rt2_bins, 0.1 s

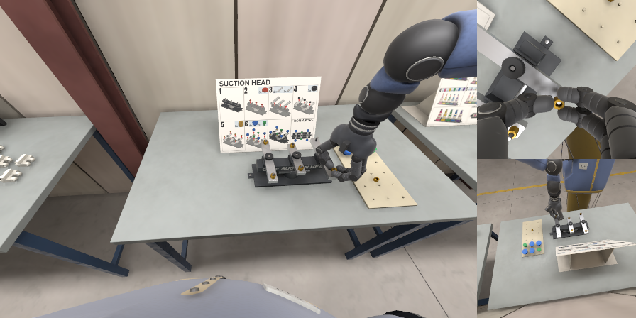R 526 -244 116, 0 -1 -100, -69 -72 0, 3, tips 0 -15 158, 15 10 160, -15 13 160. Base. Camera 132 6 577, 65 11 -75, 16 -99 0

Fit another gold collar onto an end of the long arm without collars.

0 128 128 126 128 128 128 254 128 128 128 128 128 128 128 128 128 128 128 128
